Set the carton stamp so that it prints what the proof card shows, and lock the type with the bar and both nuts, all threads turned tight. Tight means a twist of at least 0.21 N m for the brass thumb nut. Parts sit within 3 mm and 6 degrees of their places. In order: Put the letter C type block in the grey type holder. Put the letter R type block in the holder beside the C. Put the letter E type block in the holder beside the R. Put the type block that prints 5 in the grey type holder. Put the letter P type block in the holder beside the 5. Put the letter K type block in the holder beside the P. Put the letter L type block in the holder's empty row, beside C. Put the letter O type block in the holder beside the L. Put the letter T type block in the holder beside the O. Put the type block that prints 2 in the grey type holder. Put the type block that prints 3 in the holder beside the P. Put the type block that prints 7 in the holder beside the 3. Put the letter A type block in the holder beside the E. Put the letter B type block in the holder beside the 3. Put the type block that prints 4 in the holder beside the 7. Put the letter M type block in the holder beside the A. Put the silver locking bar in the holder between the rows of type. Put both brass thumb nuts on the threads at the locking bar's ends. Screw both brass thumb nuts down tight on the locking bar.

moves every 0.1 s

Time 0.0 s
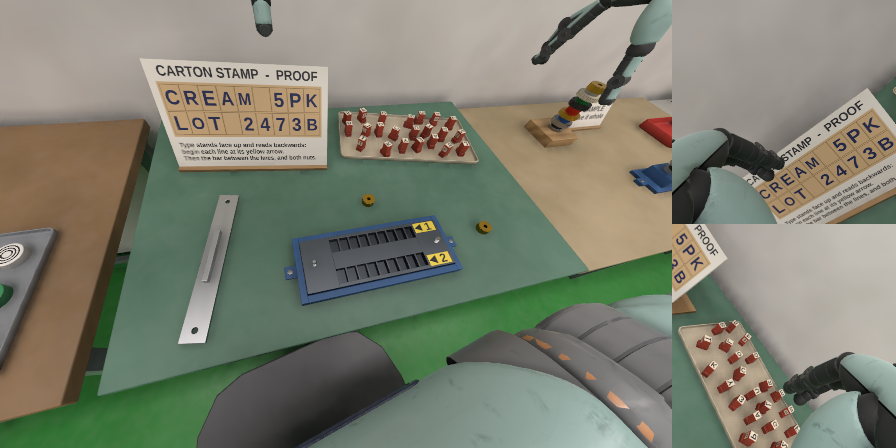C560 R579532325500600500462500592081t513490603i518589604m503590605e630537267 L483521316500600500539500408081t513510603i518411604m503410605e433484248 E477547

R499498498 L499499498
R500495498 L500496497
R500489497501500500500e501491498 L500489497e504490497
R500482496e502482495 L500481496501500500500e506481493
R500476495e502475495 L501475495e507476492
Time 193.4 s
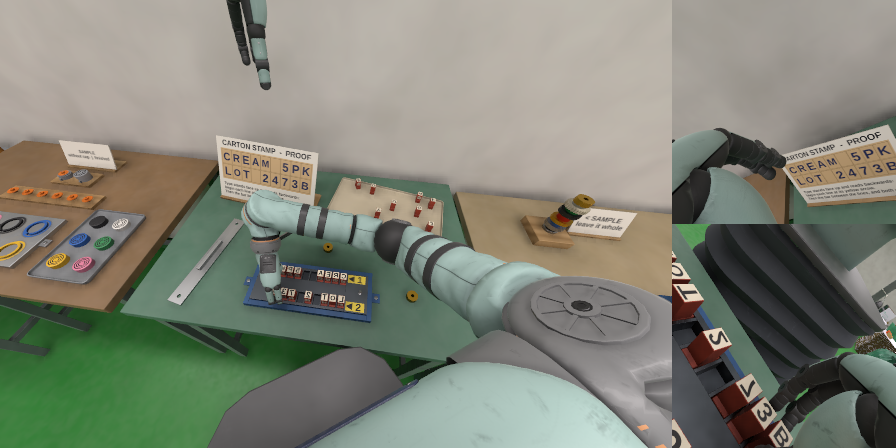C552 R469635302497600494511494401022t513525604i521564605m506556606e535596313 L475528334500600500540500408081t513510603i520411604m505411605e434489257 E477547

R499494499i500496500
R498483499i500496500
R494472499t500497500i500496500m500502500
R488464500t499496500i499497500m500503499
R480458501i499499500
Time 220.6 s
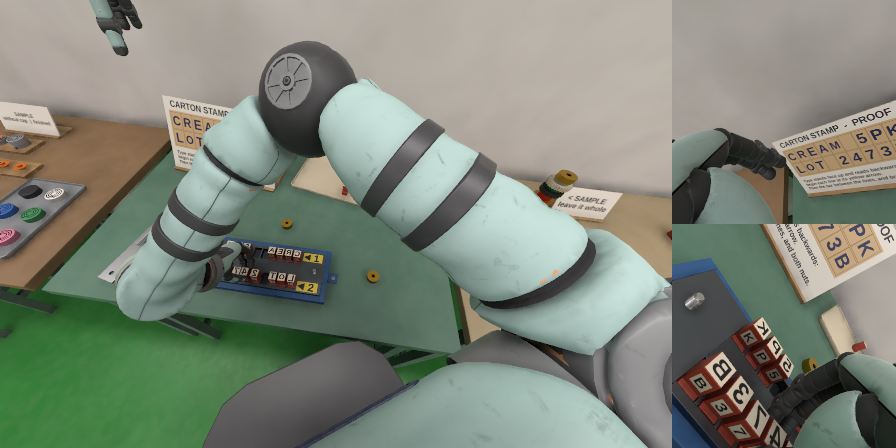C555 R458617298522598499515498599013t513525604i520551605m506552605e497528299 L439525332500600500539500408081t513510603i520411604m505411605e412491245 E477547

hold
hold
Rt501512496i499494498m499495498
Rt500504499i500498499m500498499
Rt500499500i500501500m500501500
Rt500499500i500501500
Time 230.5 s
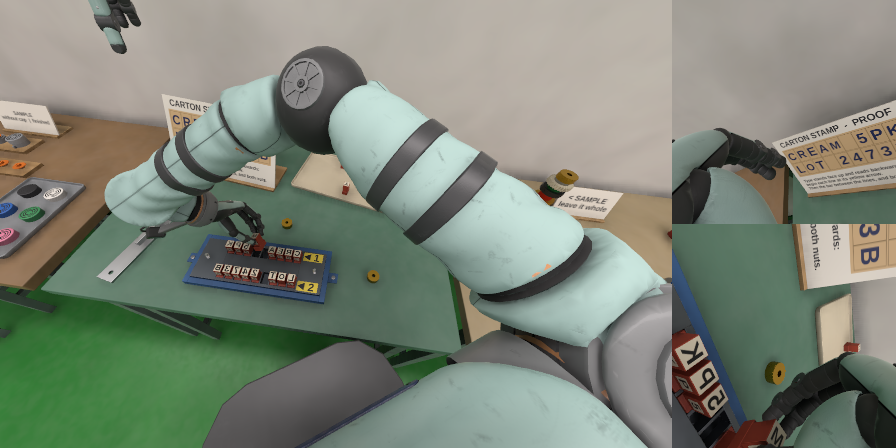C555 R462607314552581472520520596013t513526604i520552605m506552605e500529303 L439525332500600500539500408081t513510603i520411604m505411605e412491245 E477547

R503499500
hold
hold
R501505498501499499500
R501512497503497498500
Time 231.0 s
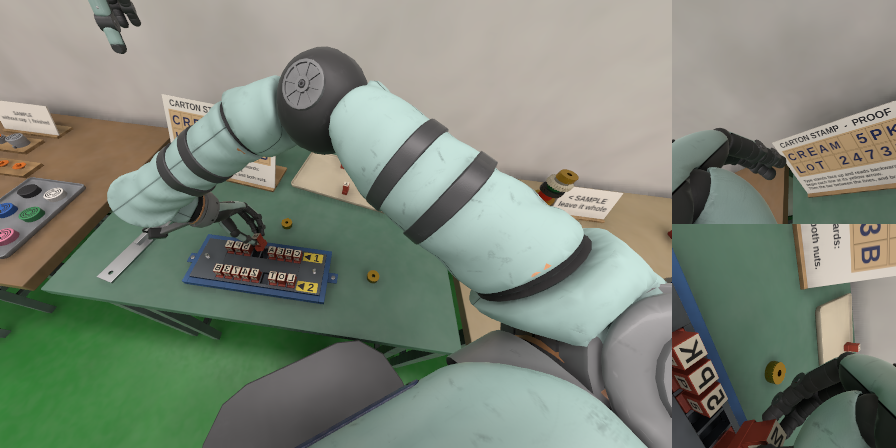C555 R462609314553581473520520596013t513526604i520552605m506552605e500530302 L439525332500600500539500408081t513510603i520411604m505411605e412491245 E477547

R501513497
R502510497
R502506498
R502504499
R500502501
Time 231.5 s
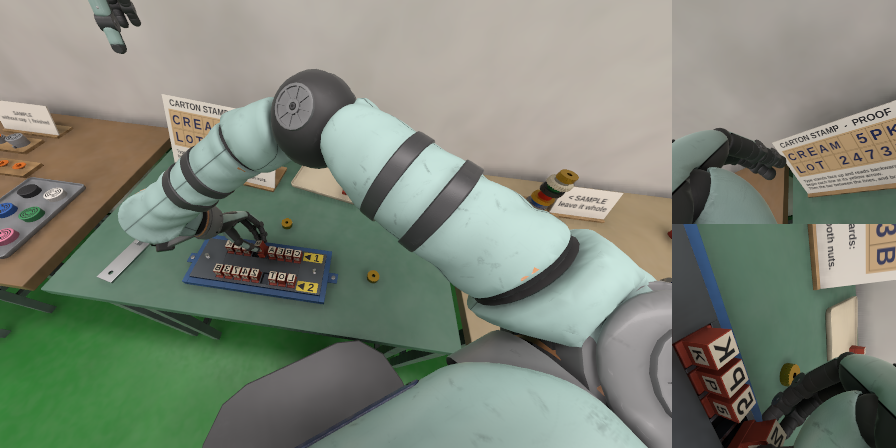C555 R463614313554580475518518597013t513526604i520552605m506552605e498534302 L439525332500600500539500408081t513510603i520411604m505411605e412491245 E477547

R499500502
R499499502
R499499502501500502500
R502499499506499507500
R505499495511498513500
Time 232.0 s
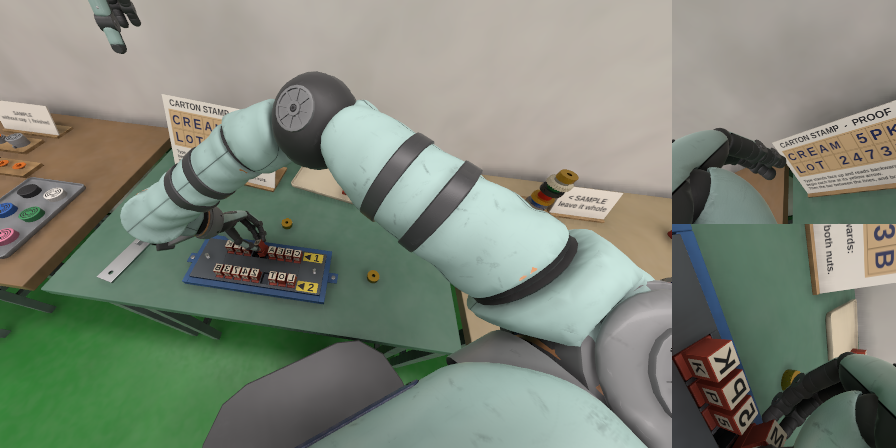C555 R462615314551584479517515598013t512526604i520551605m506552605e499533302 L439525332500600500539500408081t513510603i520411604m505411605e412491245 E477547

R508500493513497516500
R509501493513498517500
R507502494511499514500
R505503496508500510500
R503502497504500505500
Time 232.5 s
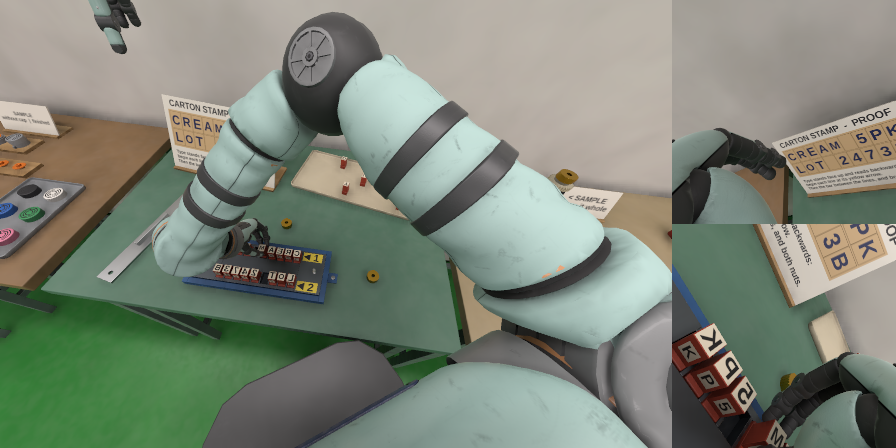C555 R464617312527596499512497599013t512526604i520552605m506552605e502524303 L439525332500600500539500408081t513510603i520411604m505411605e412491245 E477547

R501501499
R501500499
hold
Rt501514495m499492496
hold
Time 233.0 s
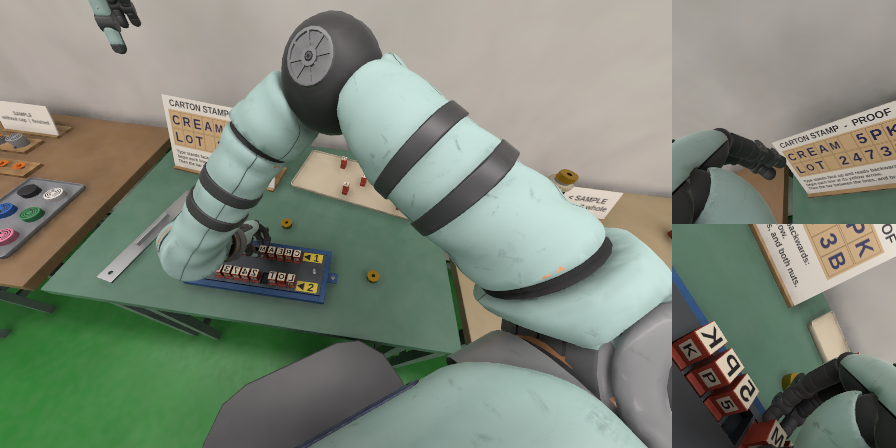C555 R464617312526597500512497599013t512526604i520552605m505552605e502524302 L439525332500600500539500408081t513510603i520411604m505411605e412491245 E477547

Rt500510497i499494498m500494497
Rt500504499i500498499m500498499
Rt500499500i500501500m500501500
Rt500499500i500501500m500501500
R501499499501500500500t500498500i500502500m500502500
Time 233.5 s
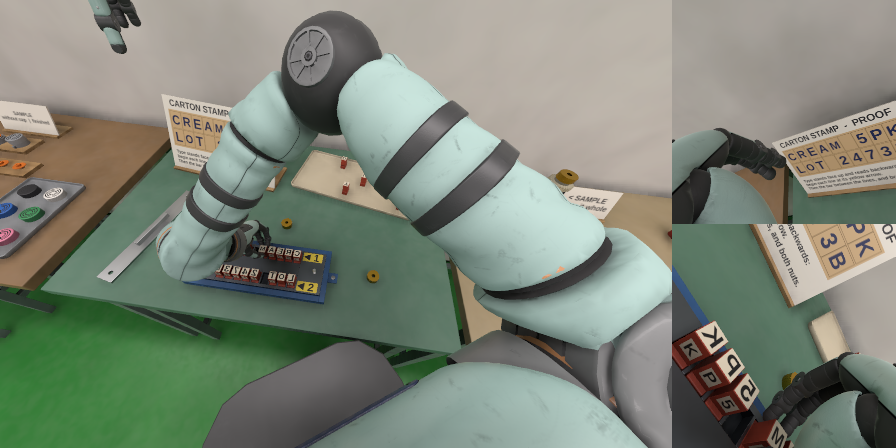C555 R464617312526597500512497599016t512525604i521553605m505554605e502524302 L439525332500600500539500408081t513510603i520411604m505411605e412491245 E477547

Rt500498500i500502500m500502500e501505503
Rt500495500i500505500m500505500
Rt501497500
Rt501498500
hold
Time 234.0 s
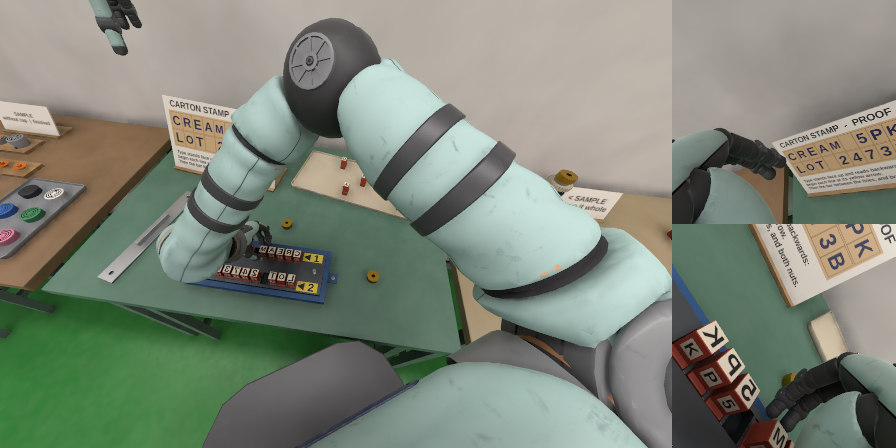C555 R464618312526597501512496599025t513521604i521559605m505559605e502525303 L439525332500600500539500408081t513510603i520411604m505411605e412491245 E477547

R501497500
R501490500
R501482499i499500500
R501475499
R501471499
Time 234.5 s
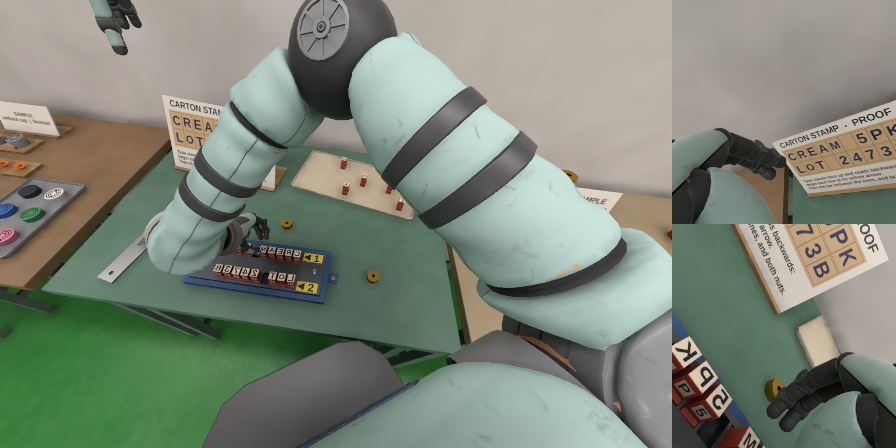C555 R464610312526597501512496599026t513521604i520559605m505559605e504520303 L439525332500600500539500408081t513510603i520411604m505411605e412491245 E477547

R501474499
R501479499
R501488499
R501495500
hold
hold
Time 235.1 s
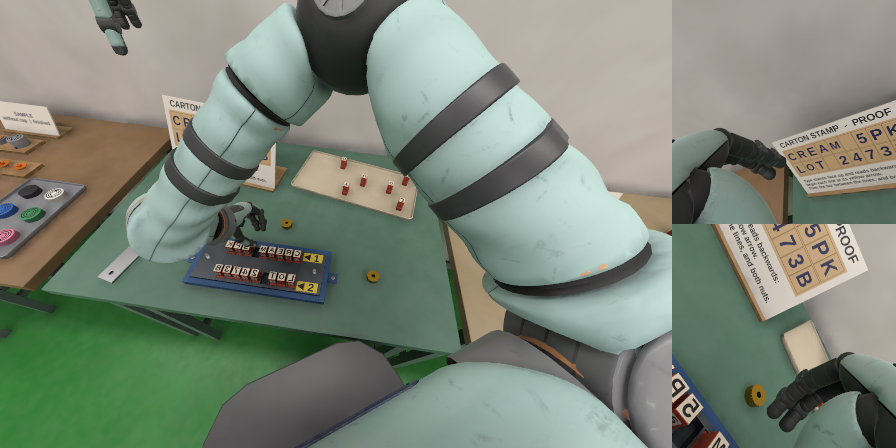C555 R464603312526597501512496599026t513521604i520559605m505559605e506514301 L439525332500600500539500408081t513510603i520411604m505411605e412491245 E477547

R501498499
R501494499e501498501 L502493498e501497501
R501487499e502491499 L502485497501500501500e501490500
R502479499e503484497 L502479497e503483499
R502474498e503480496 L502474497e505481499
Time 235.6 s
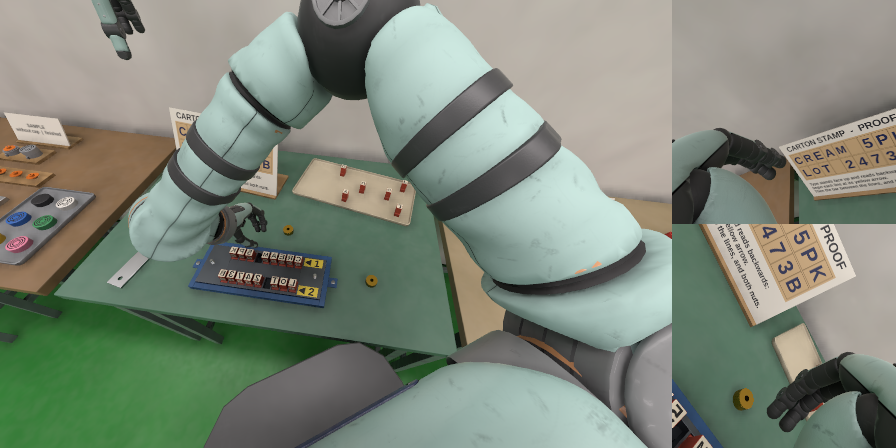C554 R463602315526597501512496599026t513521604i520559605m505559605e506515303 L438525334499600501540501408081t513510603i520411604m505411605e412493247 E477547

R502473498e504479496 L502472498e505482500
R501476500e503482496 L502476500e505482501
R500480501e502483497 L501481501e504482501
R501480500e502483497 L500480501e503482500
R501479499e502483498 L501480500e503482500
